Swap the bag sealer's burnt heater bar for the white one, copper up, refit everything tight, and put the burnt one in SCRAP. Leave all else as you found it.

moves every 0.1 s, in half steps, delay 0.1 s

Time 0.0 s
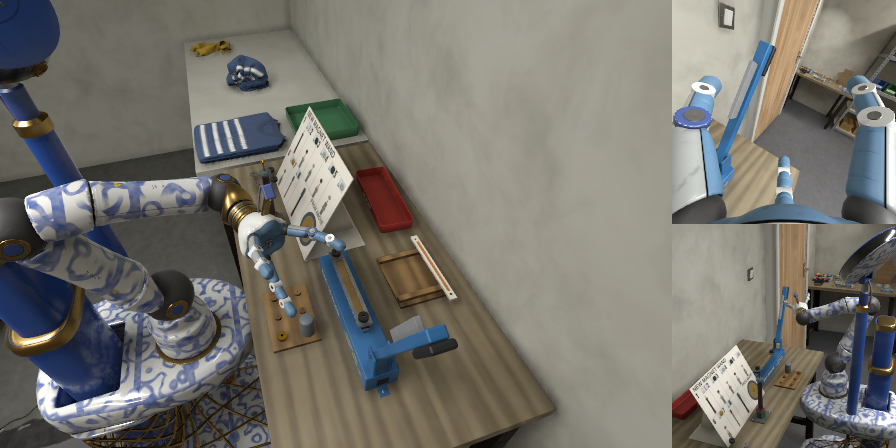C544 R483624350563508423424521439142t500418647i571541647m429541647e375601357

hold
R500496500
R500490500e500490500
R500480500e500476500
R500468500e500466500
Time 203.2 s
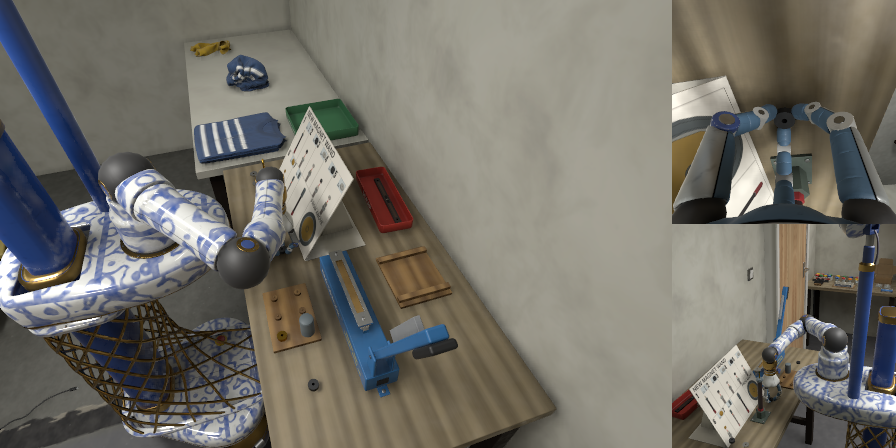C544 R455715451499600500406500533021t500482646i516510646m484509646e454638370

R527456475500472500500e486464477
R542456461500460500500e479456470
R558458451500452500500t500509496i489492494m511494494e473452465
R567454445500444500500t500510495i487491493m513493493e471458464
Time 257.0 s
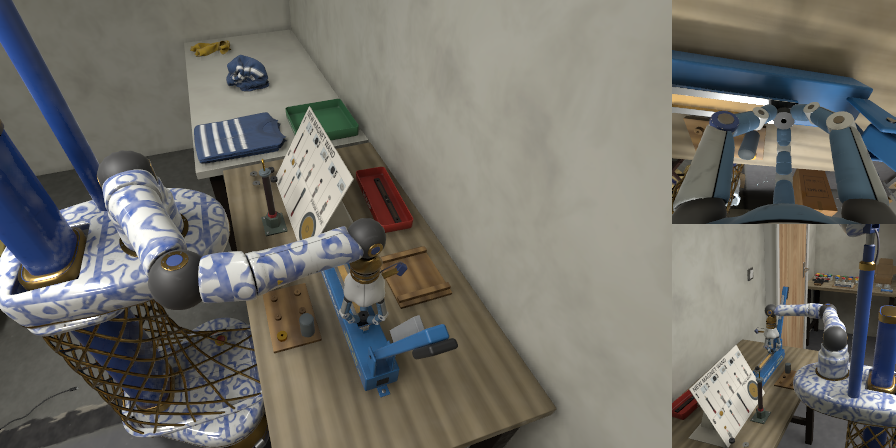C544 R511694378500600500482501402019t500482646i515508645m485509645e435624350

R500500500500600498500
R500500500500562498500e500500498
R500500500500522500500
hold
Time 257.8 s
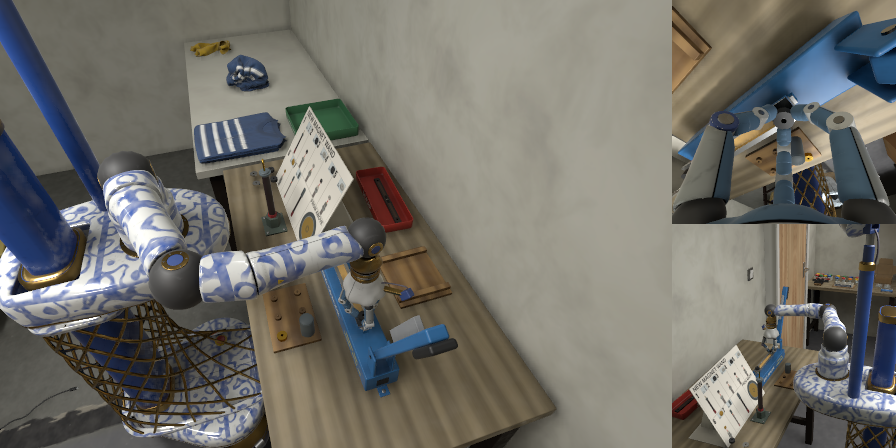C544 R511694378500600500424500435019t500482646i515509645m485509645e435625350

R500498502500476500500t500499500i501500500m499501500
R500498500500442500500t500498499i502500499m499501499e500500498
R500496500500410500500i502500499m499501499e498502499
R500498500500398500500t500498500
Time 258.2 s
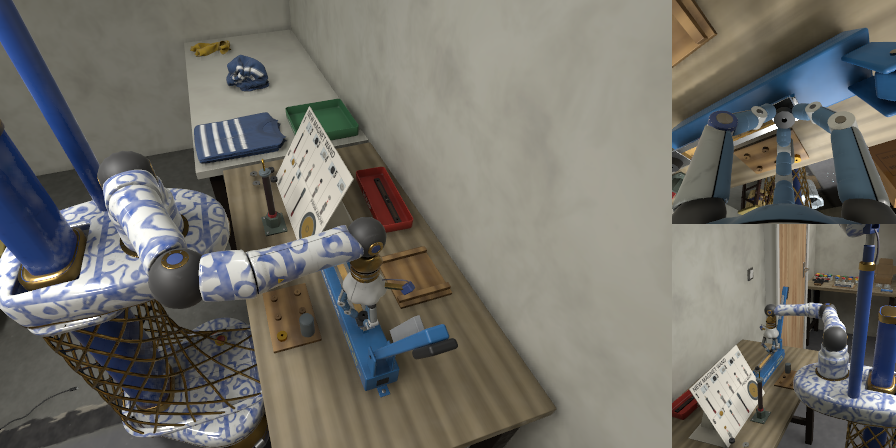C544 R512694378500600500442500419024t500480646i517510646m483510646e435624350

R500500500500396500500m499501500e500500498
R500500500500394500500i501501501e500504500
R500500500498394500500t500499501m499501501e501504498
R500498500498394500500t500498501i501501501m499501501
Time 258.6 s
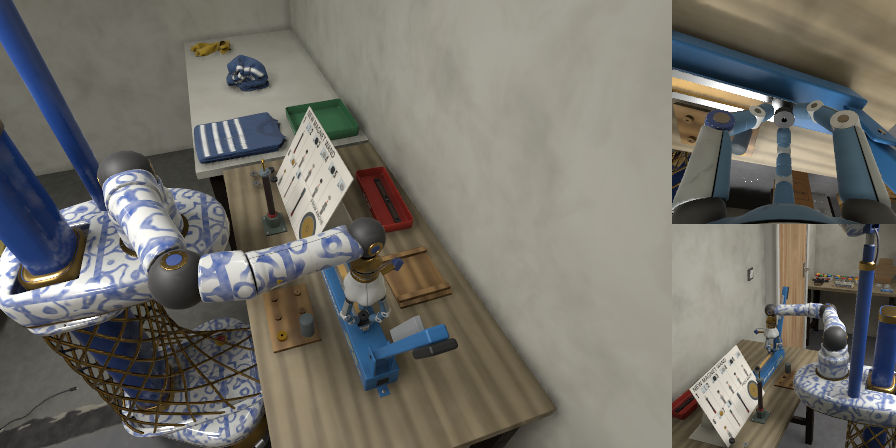C544 R512693378501600501518501402026t500479646i519510645m482510645e435624350

R500498500500394500500i501501501m498501501e502500500
R500500500500394500500
R500500500500394500500t500499500i501501500e502502500
R500500500500394500500e502506501
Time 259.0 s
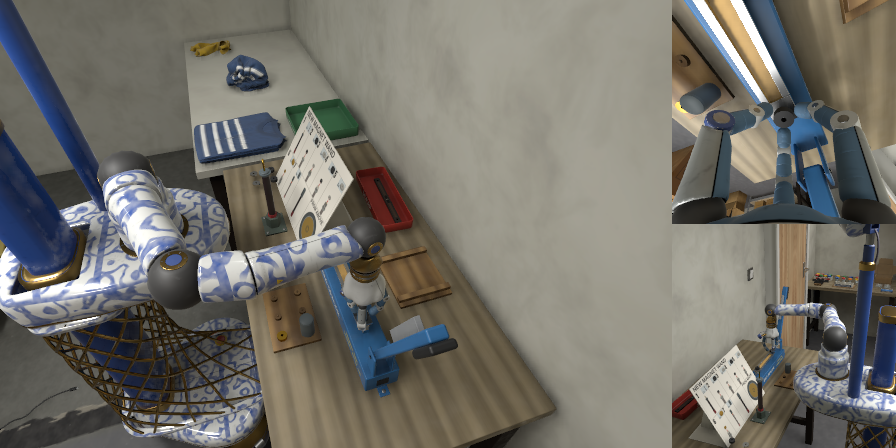C544 R512693378501600501584500445030t500477647i520511647m480511646e435624350

R500500500498394500500
R500500500498394500500e502500501
R500500500500394500500
R500498500500394500500e502502500
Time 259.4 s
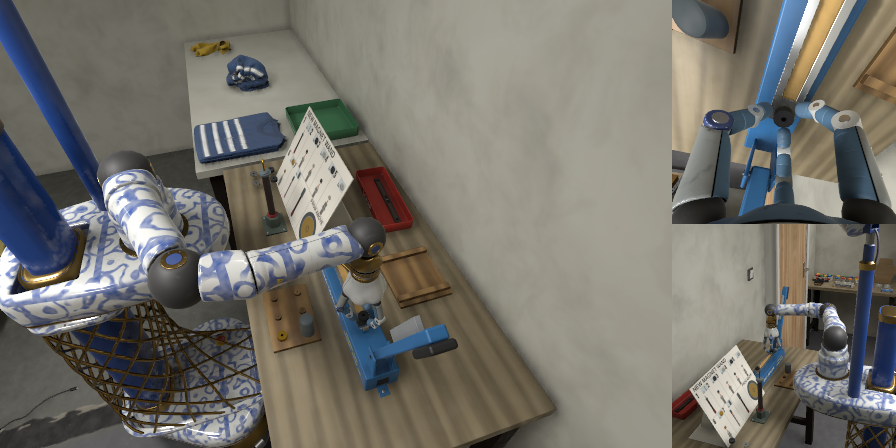C544 R512693378500600501597499524031t500476646i520512646m480512646e435624350

R500498500498394500500e504502501
R500500500498394500500
R500500500498394500500e502500500
R500500500500394500500
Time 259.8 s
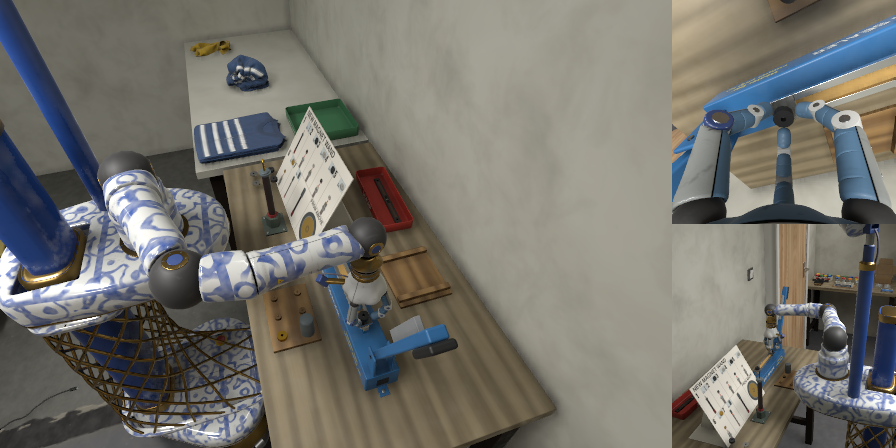C544 R512693378500600501549499587031t500476646i521512646m480512646e435624350

R500500500500394500500e502502500
R500500500498394500500e501504498
R498500500498394500500
R500500500498394500500e502500500
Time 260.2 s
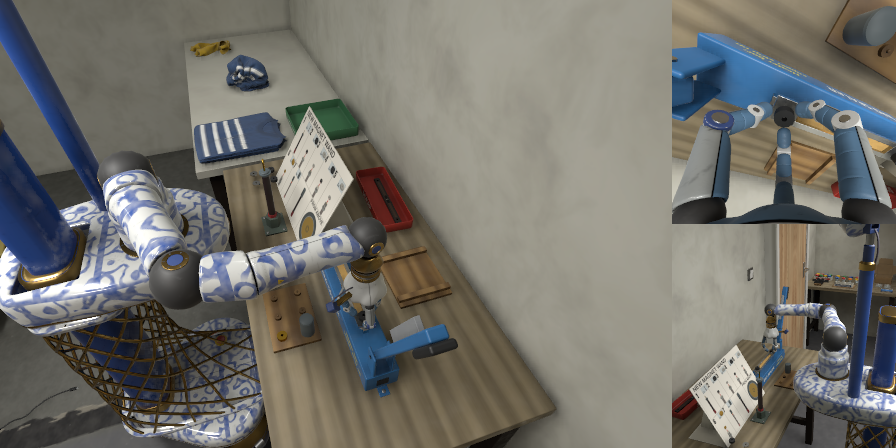C544 R512693378500600501471499596031t500476646i521512646m480512646e435625350

R500502500500394500500
R500502500500394500500e500502498
R500500500500394500500e500502500
R500502500500394500500e500504500
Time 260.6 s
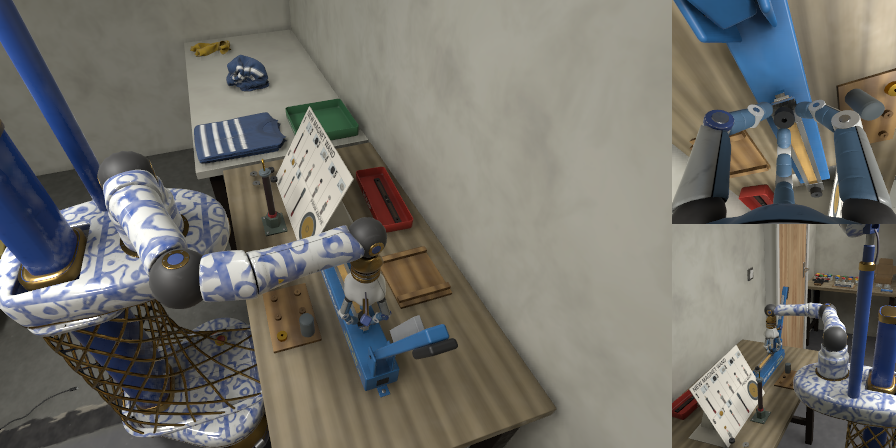C544 R512694378500600500410500544031t500476646i521512646m480512646e435624350

R500502500498402500500
R498502500498440500500
R500500500500478500500
hold
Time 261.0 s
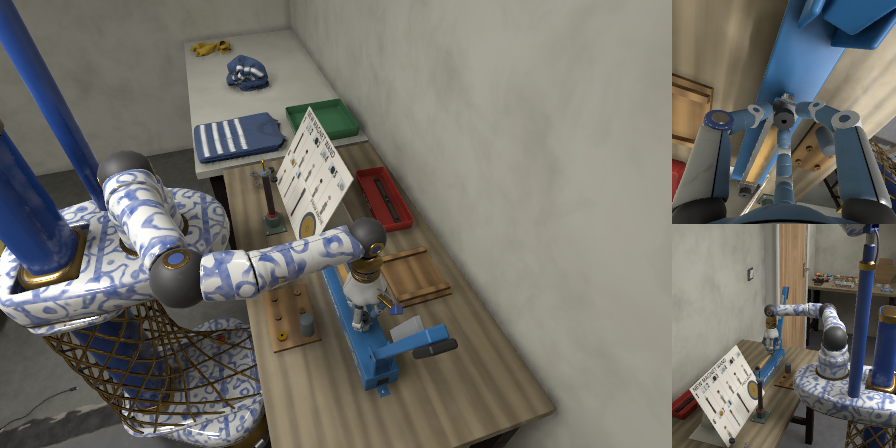C544 R511694378500600500402500480031t500476646i521512646m480512646e435624350

hold
hold
hold
R500500500500502500500t500505500i496498500m504498500
Re500506498
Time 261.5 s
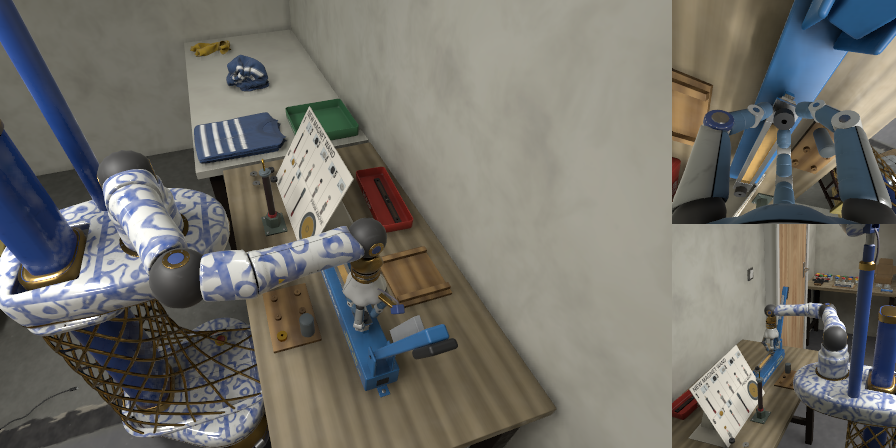C544 R512694378500600500403500478031t500476646i521512646m480512646e435624350

R500498500500504500500t500505500i496498500
R500498500500508500500t500501500i499500500m501500500
R500498500500514500500t500504499i495497498m505497498
R498500500500528500500t500507496i491495495m510494495
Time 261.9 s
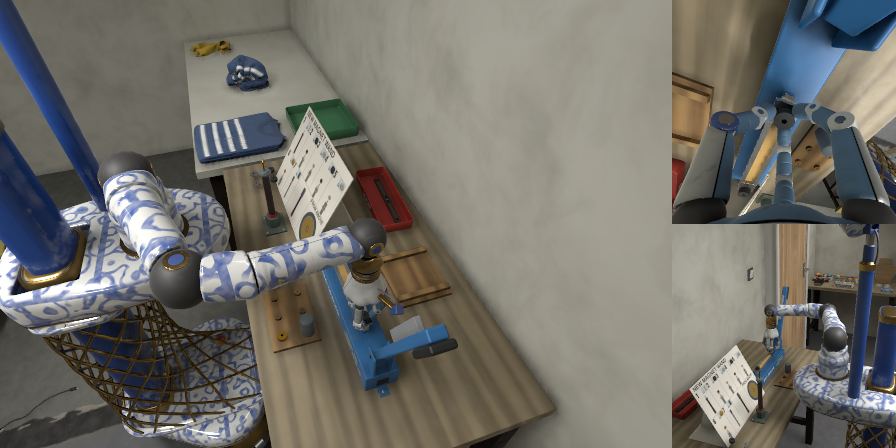C544 R512694378500600500402500483024t500481647i517510647m483510647e435624350

R500500500500560500500t500507497i492495496m508494496e500504498
R500498500500590500500t500507496i491495495m509494495
R500498500500602500500t500508497i489495495m510493495
R500498500500604500500t500510496i487494494m512492494
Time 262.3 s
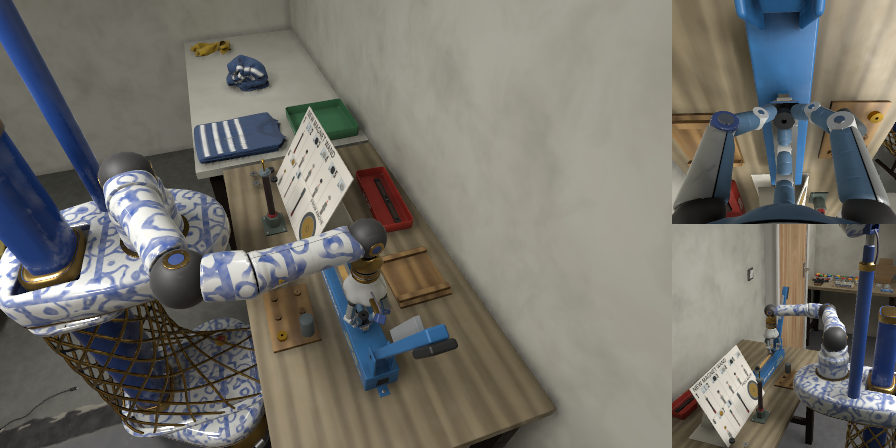C544 R512694378500600500406500534020t500482646i516509646m484510646e435624350

R500498500500606498500t500511495i486493493m513491493
R500498500500606498500t500512494i484492491m515490491
R500498500502606500500
R500498500502606500500
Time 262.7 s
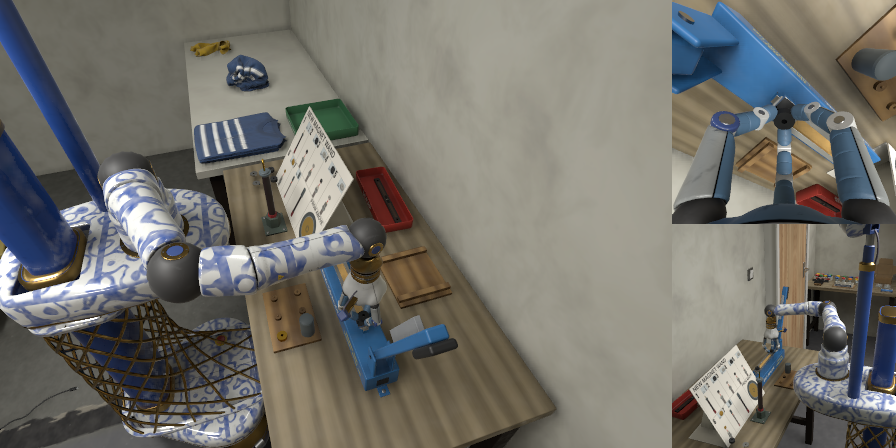C544 R511694378500600500460500592019t500483646i516509645m485509646e435621350

R500498502500606500500i485492492
R500498502500606500500
R500498500502606500500
R500496500502606500500
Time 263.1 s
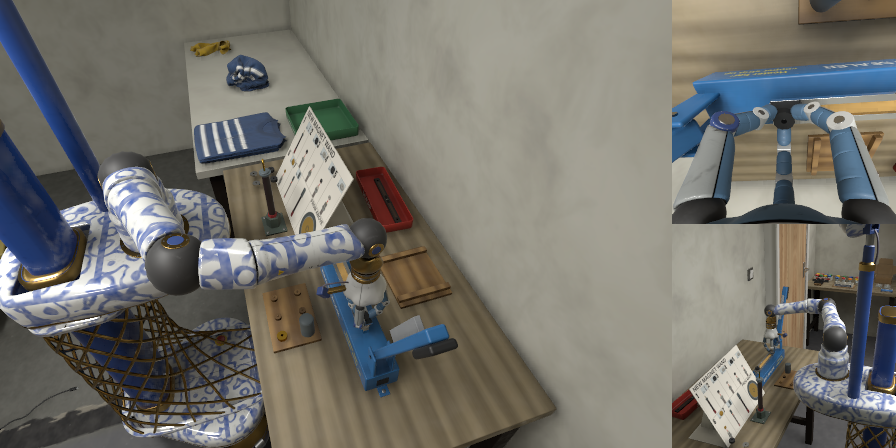C544 R511694378500600500539500592019t500482646i516508645m485509646e436616351

R500496500500606500500
R500498500500606500500
R500498500502606500500e490592482
R500496500502606500500
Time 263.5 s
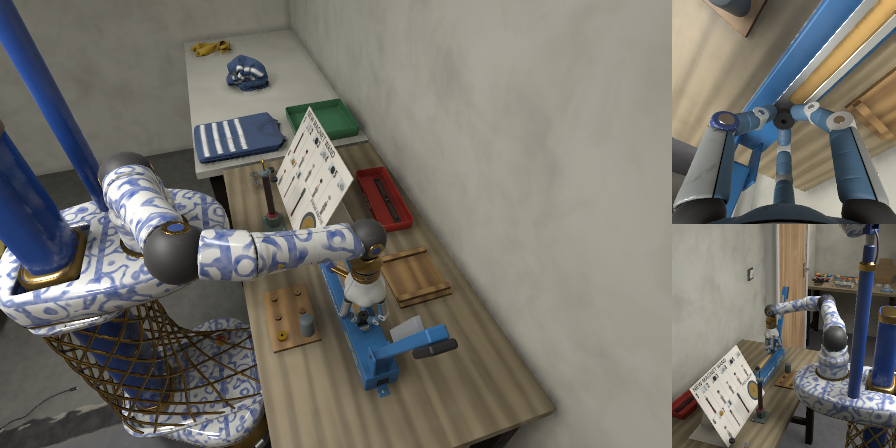C544 R511694378500600500593500536019t500482646i515508645m484509646e437612352

R500498498500606498500
R500498502498606500500
R500498500502606500500
R500498500501606498500
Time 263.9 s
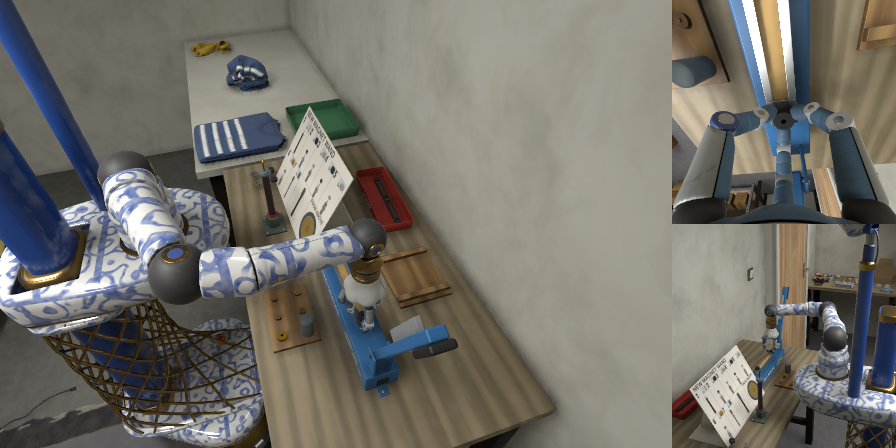C544 R512694378500600501590500456019t500482646i515508645m484508646e435622350

R500496500500606500500
R500496500500606500500
R500498500500606500500
R500496500500606498500
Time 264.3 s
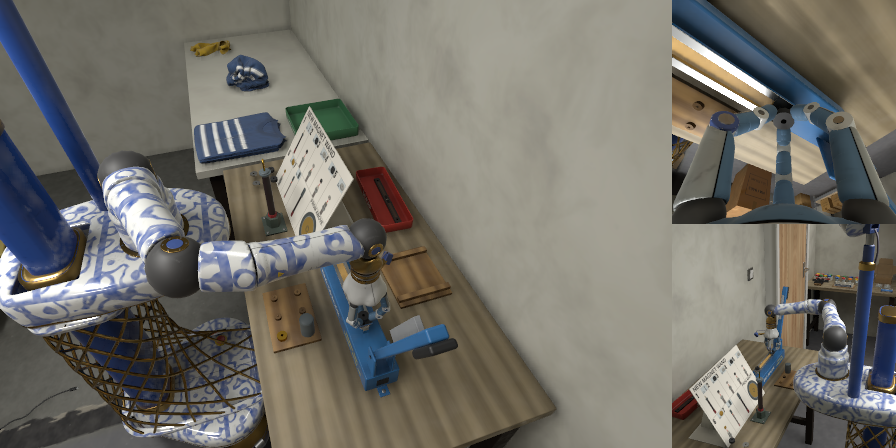C544 R512694378500600500530500405019t500482646i515508645m484509646e436618351

R500496500500606498500
R500496500502606500500
R500496500502604500500
R500498500500598500500e490592484
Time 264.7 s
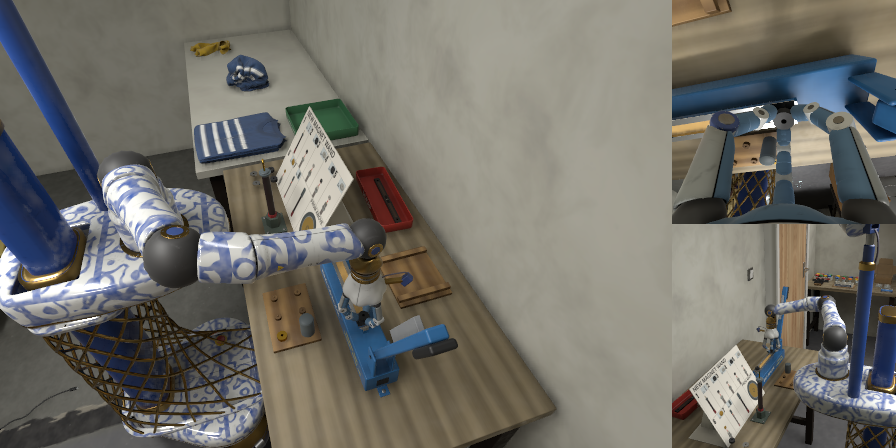C544 R512694378500600501452501413019t500482646i515508645m484509646e436613352

R500496502500562500500
hold
hold
hold
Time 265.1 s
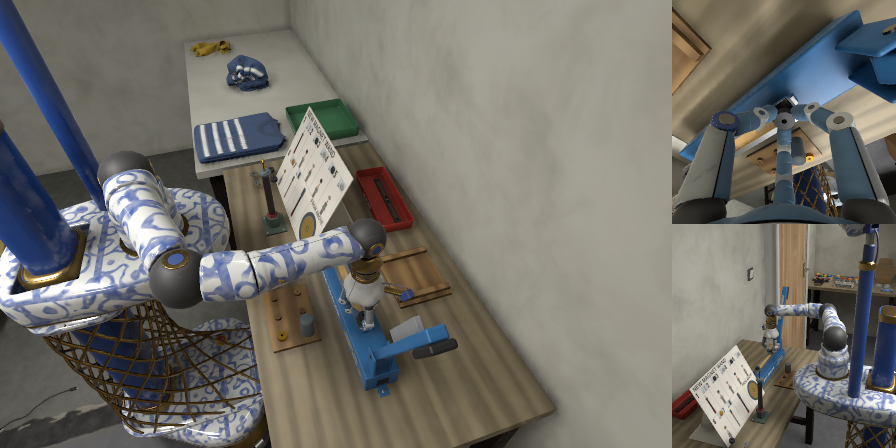C544 R512694378500600500423500436019t500483646i515509646m485509646e435624350

R500496500500498500500t500509496i489493494m511492494
R500494500500494500500t500503499i496498498m504497498
R500494500500488500500t500499500i501500500m500501500
R500494500500476500500t500499500i501501500m499501500
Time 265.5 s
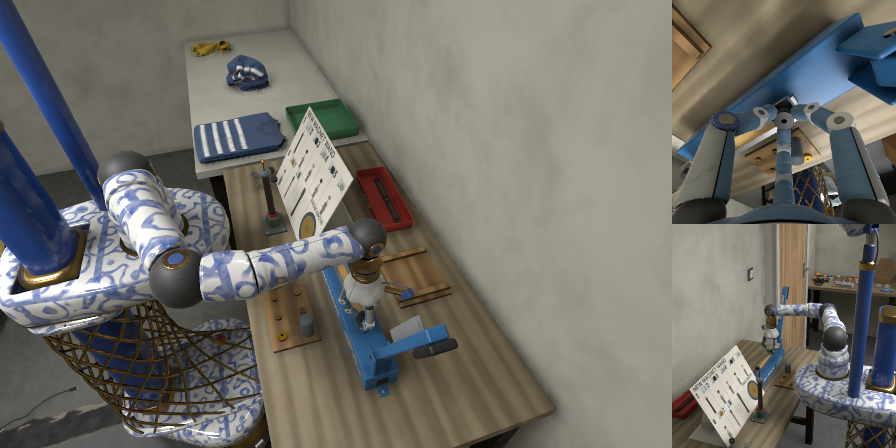C544 R512694378500600500425500434021t500482646i516509646m483509646e435624350

R498494500500444500500t500498500i502501500m499501500
R498496500500412500500t500498500i502501500m499501500
R500498500500396500500t500498499m499501499
R500500500500394500500
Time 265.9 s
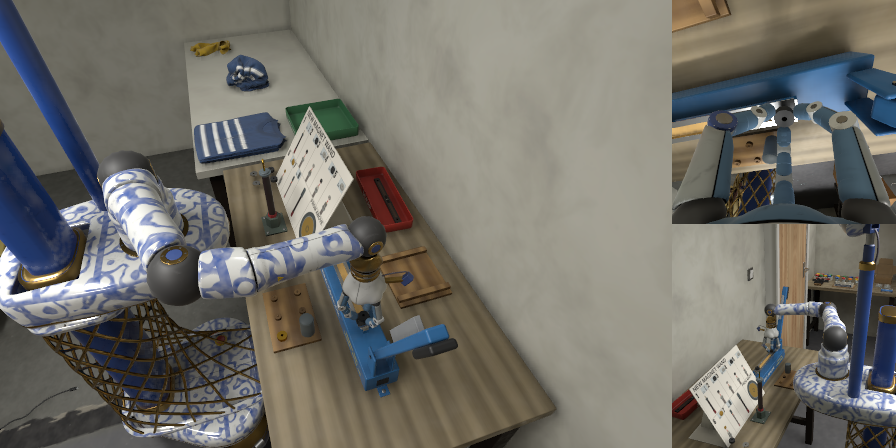C544 R512693378500600500467501406025t500480646i518511646m482511646e435622350

R500500500500394500500t500498500i502501500m498501500
R500500500500394500500t500498501
R500500500498394500500t500498501e497538497
R500500500498394500500
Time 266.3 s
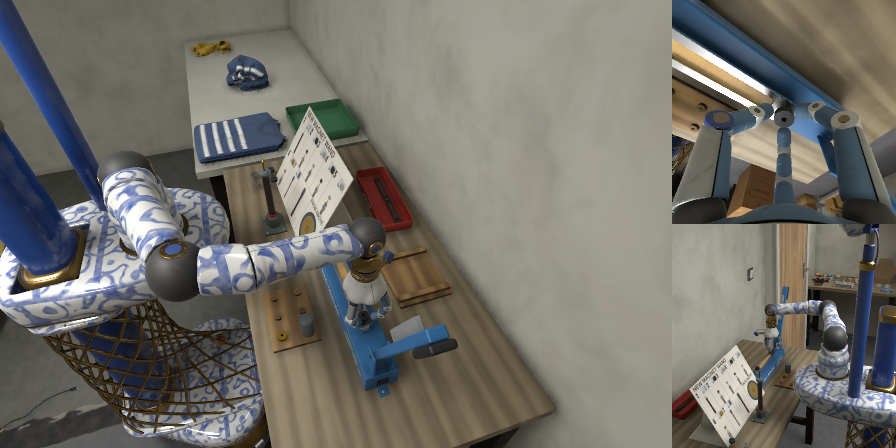C544 R512693378501600501546500411029t500477646i520512646m480511646e435620350

R500500498500394500500e500512498
R500498500500394500500t500499500
R500500500500394500500e502502500
R500500500498394500500
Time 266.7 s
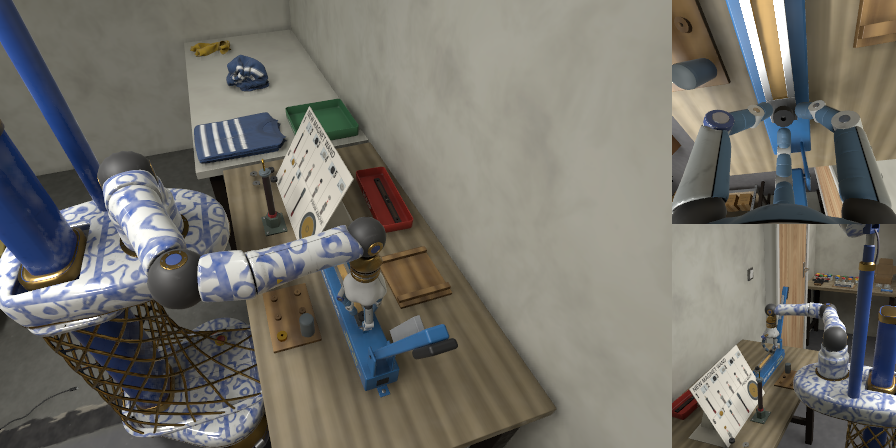C544 R512693378501600501596500472030t500476646i520512646m480512646e435624350

R500500500498394500500
R500500500500394500500
R500498500500394502500
R498498500498394500500e502516500
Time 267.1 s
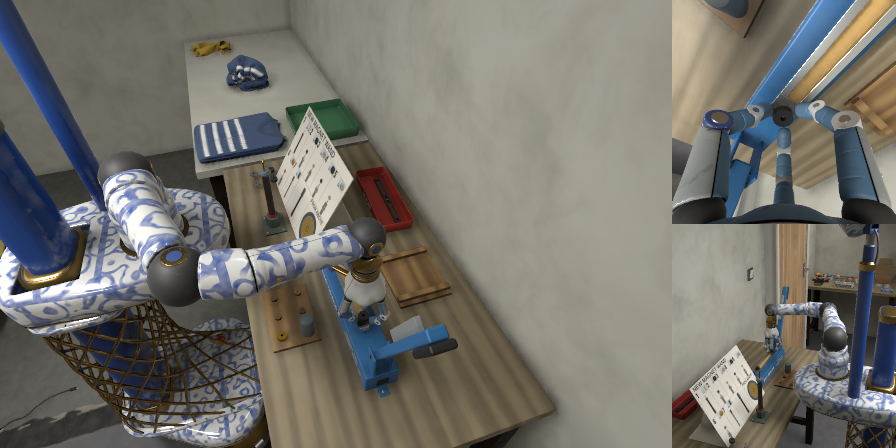C544 R512693378500600501586499551031t500476646i520512646m480512646e435623350

R500500500498394500500
R500500500500394500500
R500500500500394500500e502504500
R500500500500394500500e500510500
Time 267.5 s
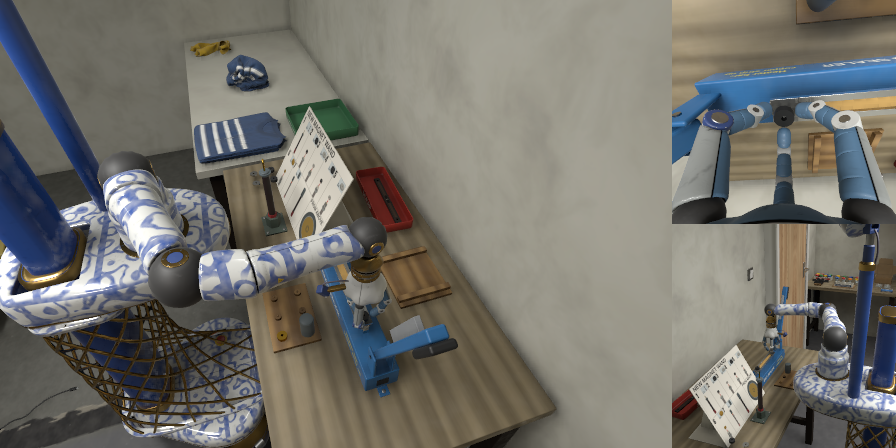C544 R512693378500600501522499598031t500476646i520512646m480512646e435623350

R500500500498394500500e501504498
R500498500498394500500
R500500500500394500500
R500502500500394500500
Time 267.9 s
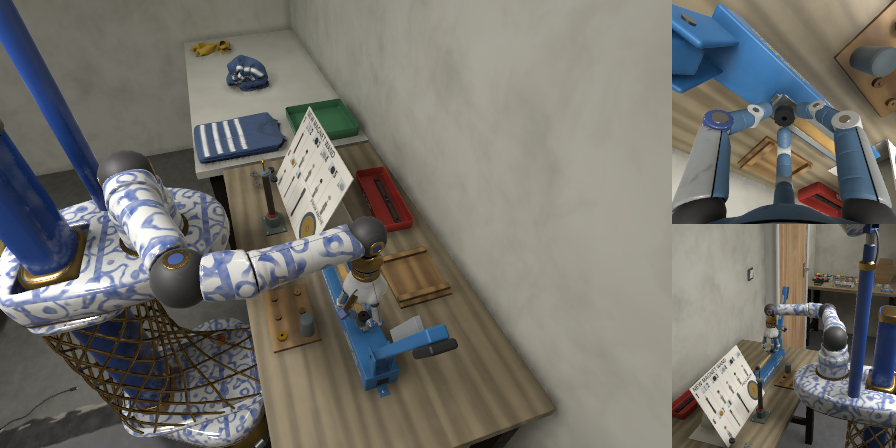C544 R512693378500600500444499583031t500476646i520512646m480512646e435624350

R500502500500394500500
R499502502500394500500e499516496
R498502500500394500500e495522497
R500502500500402498500
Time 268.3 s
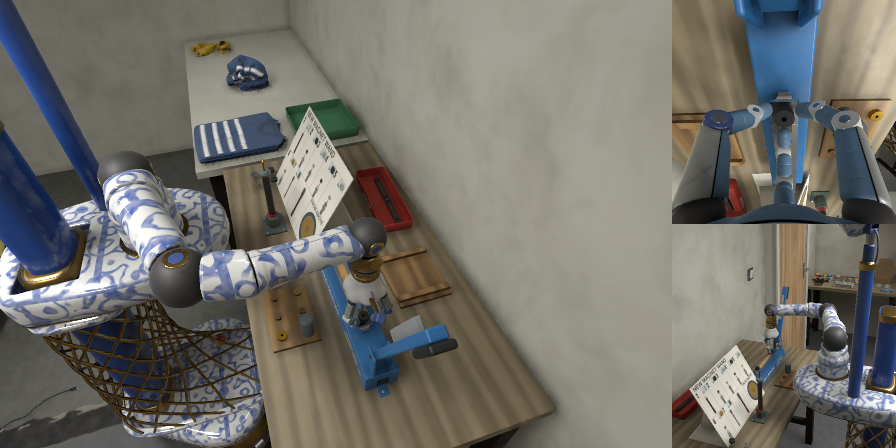C544 R511694378500600501401500516031t500476646i520512646m480512646e435624350

R500500500498440499500
R500500500500480500500
hold
R500500500500500500500
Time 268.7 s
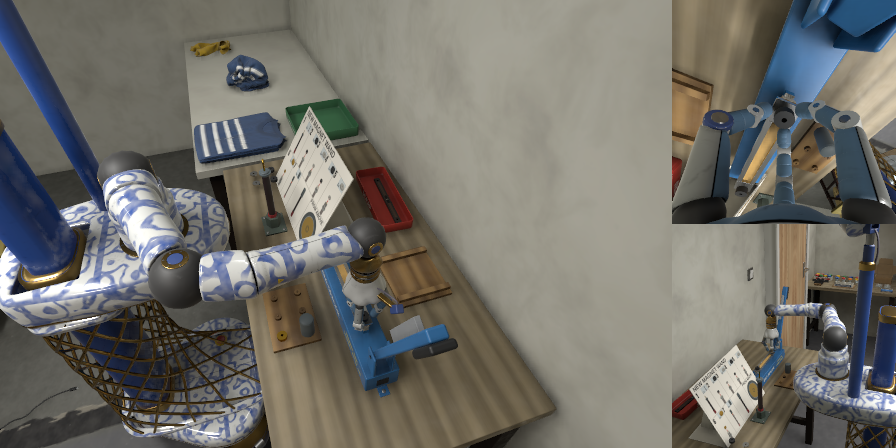C544 R511694378500600500402500478031t500476646i520512646m480512646e435624350

Rt500502500i499499500m501499500
R500498500500502500500t500504500i497498500m503498500
Rt500504500e502508501
R500500500500504500500t500504500i497498500m503498500
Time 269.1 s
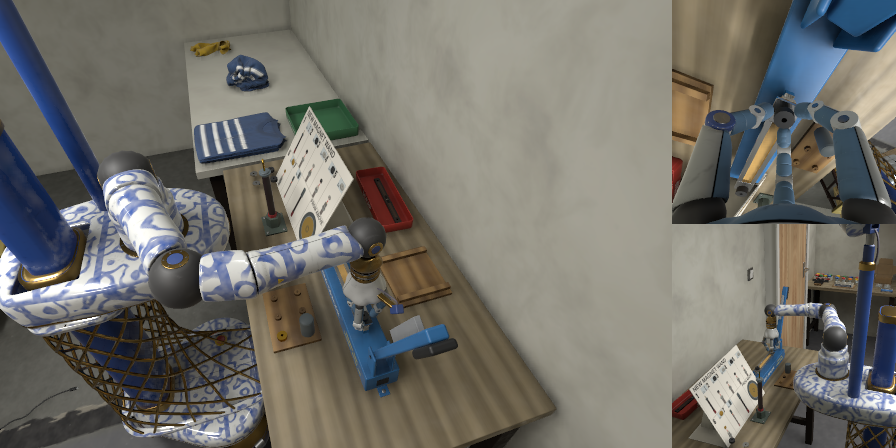C544 R511694378500600500402500479027t500479646i519511646m482511646e435624350

R500500500500506500500t500502500i499499500m501499500
R500500500500514500500t500503499i495497498m505497498
R500500500500528500500t500508496i489494494m511494494
R500500500500560500500t500513494i483491491m517490491
